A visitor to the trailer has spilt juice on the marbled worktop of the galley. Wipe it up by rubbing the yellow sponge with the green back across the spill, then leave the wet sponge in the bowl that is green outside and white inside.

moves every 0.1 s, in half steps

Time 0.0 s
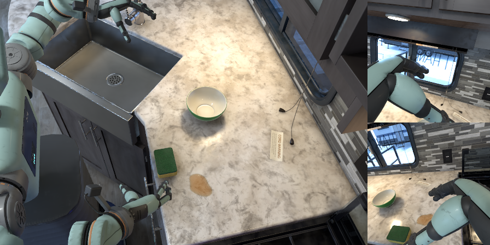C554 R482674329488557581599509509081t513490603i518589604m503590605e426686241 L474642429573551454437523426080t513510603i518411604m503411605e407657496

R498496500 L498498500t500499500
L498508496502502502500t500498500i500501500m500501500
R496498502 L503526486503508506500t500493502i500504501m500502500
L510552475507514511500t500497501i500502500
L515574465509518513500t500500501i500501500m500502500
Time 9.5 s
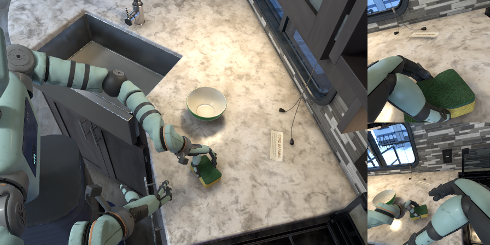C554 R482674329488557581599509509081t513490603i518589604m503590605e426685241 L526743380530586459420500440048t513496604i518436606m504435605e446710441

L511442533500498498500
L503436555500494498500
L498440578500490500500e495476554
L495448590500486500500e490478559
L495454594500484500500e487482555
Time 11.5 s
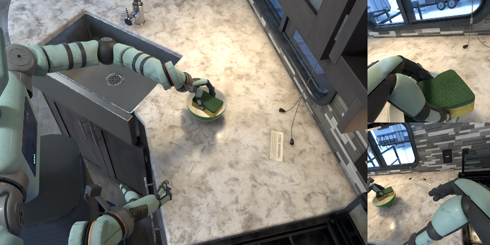C554 R482674329488557581599509509081t513490603i518589604m503590605e425685241 L526723436543586472446500416048t512496604i518436606m504435605e436701471

L496528562500484500500
L498542540500490500500
L498548522
L497548508502498498500
L498540502
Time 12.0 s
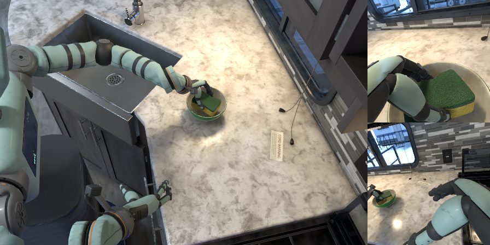C554 R482674329488557581599509509081t513490603i518589604m503590605e426686241 L526735444545586476452501412048t512496604i518436606m504435605e432706474

L498532500500500500500
L496516500
hold
L498498502
hold
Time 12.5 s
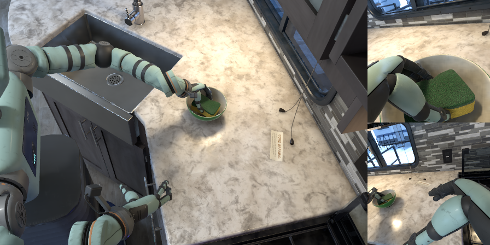C554 R482674329488557581599509509081t513490603i518589604m503590605e426686241 L526739444545586476452500412048t512496604i518436606m504435605e432708474

Lm500501500
Lt500498500i500497500m500497500
Lt500504500i500488500m500488500
Lt500508500i500482499m500483499
Lt500508500i499483499m500485499
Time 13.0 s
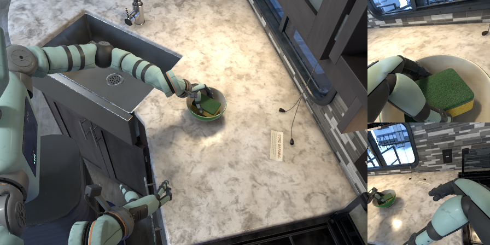C554 R482674329488557581599509509081t513490603i518589604m503590605e426686241 L526739444545586475452500412067t512502604i518423606m504422605e432708474

Lt500506500
Lt500502500i500496500m500497500
hold
L496494502i500501500
L496480502i500501500
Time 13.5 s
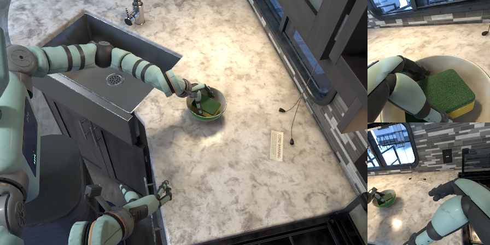C554 R482674329488557581599509509081t513490603i518589604m503590605e426686241 L526738444545586475452500412077t512505604i518416606m504416605e432708474

L494464503
L487444507e501474512
L483432508t500503499i500497499m500497500e500468516
L477424512t500505499i500495499m500494500e496468520
L470422515i500495499e492468523
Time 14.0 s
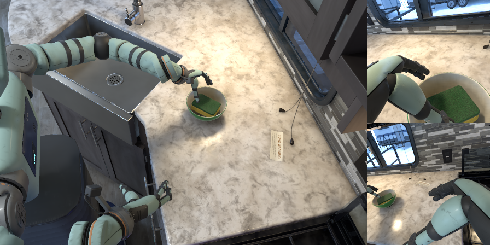C554 R482674329488557581599509509081t513490603i518589604m503590605e425686241 L522721446545586475452500412080t512509604i518412605m504413605e431701478

L466424519
L466432519
L472448515
L481464512
L489480507
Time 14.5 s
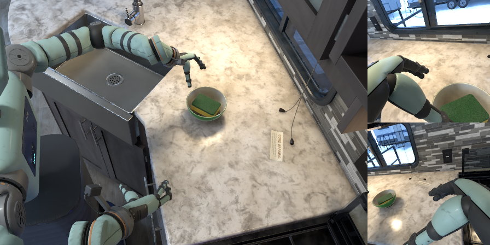C554 R482674329488557581599509509081t513490603i518589604m503590605e425685241 L515707450545586475452500412080t512510603i518411604m504410605e428694483

hold
hold
hold
L498498500
hold
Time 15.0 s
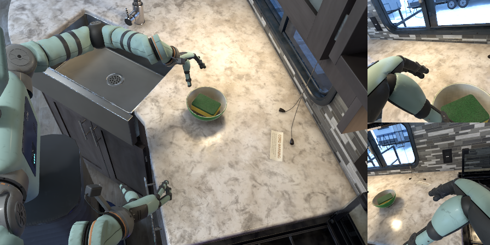C554 R482674329488557581599509509081t513490603i518589604m503590605e425685241 L515707450545586475452500412080t512510603i518411604m504410605e428694484

L498498500
hold
hold
L496498500
hold
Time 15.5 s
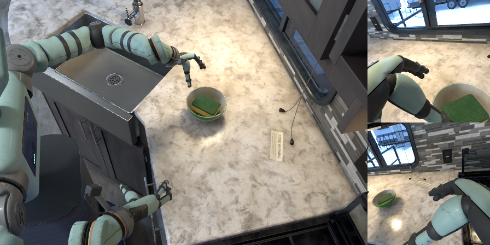C554 R482674329488557581599509509081t513490603i518589604m503590605e425685241 L515708450545586475452500412080t512510603i518411604m504410605e428694483

hold
hold
hold
hold
hold
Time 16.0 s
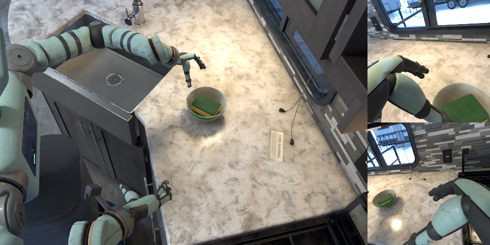C554 R482674329488557581599509509081t513490603i518589604m503590605e425685241 L515708450545586475452500412080t512510603i518411604m504410605e428694483

hold
hold
hold
hold
hold
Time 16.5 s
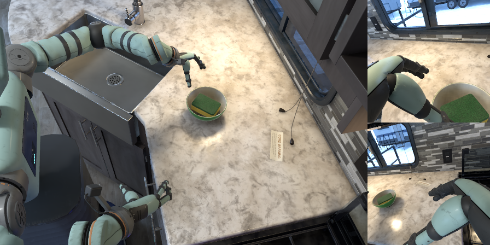C554 R482674329488557581599509509081t513490603i518589604m503590605e425685241 L515708450545586475452500412080t512510603i518411604m504410605e428694483

done
